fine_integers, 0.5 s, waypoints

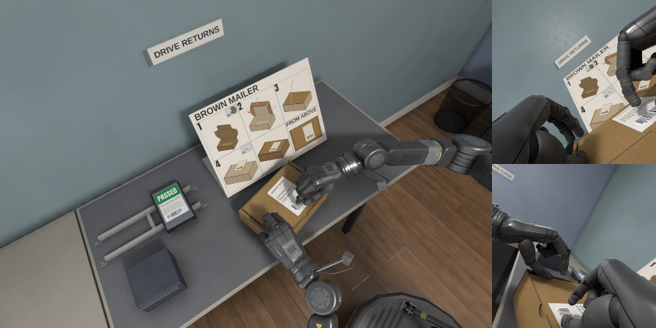R 590 -16 911, 21 60 -77, 50 61 61, 6, tips 14 32 124, 15 61 125, 6 43 74, -10 40 66, -22 39 60. L 620 95 911, 74 -23 -64, -61 18 -77, 16, tips 15 -32 124, 24 -63 126, 7 -63 125, -10 -40 66, -21 -39 59. Base. Camera 435 330 1644, 41 -39 -82, -77 -64 -8
58993,-1603,91054,8909,27965,10482,566,1432,3153,12393,1545,6096,12537,615,4344,7415,-969,4001,6596,-2166,3917,5963,61992,9470,91149,-14658,19772,-9396,1616,1461,-3227,12386,2363,-6346,12565,653,-6340,12531,-973,-4043,6598,-2098,-3936,5935,0,0,0

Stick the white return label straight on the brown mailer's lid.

59003,493,90667,8900,28047,10455,1374,1675,2367,12586,1566,6156,12561,607,4330,7409,-1047,4002,6583,-2117,3918,6042,62047,9441,90426,-14729,19825,-9303,3707,1573,-1103,12583,2365,-6352,12564,651,-6347,12528,-985,-4061,6514,-2071,-3935,5945,-12,5,2
